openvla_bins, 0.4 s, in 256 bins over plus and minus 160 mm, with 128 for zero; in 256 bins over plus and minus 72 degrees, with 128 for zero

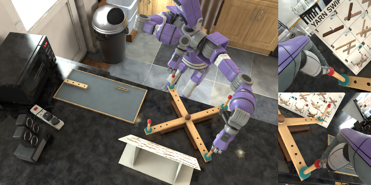R 220 -122 1454, -1 57 82, -60 65 -46, 0, tips 15 39 124, 17 50 125, 6 44 69, -10 41 60. L 387 284 1175, -2 57 82, 61 -64 46, 0, tips 15 -42 124, 16 -53 125, 6 -43 69, -10 -41 61. Base. Camera 1345, 1 -57 -82

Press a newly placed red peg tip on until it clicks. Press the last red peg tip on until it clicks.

129 106 97 128 128 128 33 127 108 130 125 150 131 128 128 132 128 127 131 140 102 108 128 128 128 32 127 149 131 126 107 131 128 128 131 128 129 131 128 128 128
